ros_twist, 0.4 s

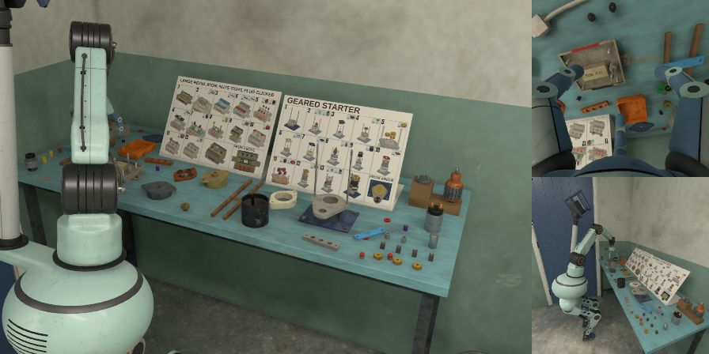R 417 368 119, 5 1 -100, 68 73 4, 108, tips 0 -64 147, 53 30 147, -53 30 147. Base. Camera -833 -809 783, 82 38 -44, 43 -91 1

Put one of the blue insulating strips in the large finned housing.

twist: {linear: {x: 0.024, y: 0.097, z: -0.001}, angular: {x: 0.02, y: 0.01, z: -0.65}}
gripper: {position: 0.080}
thumb: {thumb_x: 0.000, thumb_y: 0.025, thumb_z: 0.000}
index: {index_x: -0.030, index_y: -0.015, index_z: -0.004}
middle: {middle_x: 0.028, middle_y: -0.018, middle_z: -0.003}
cmd_vel: {linear: {x: 0.000, y: 0.000}, angular: {z: 0.000}}
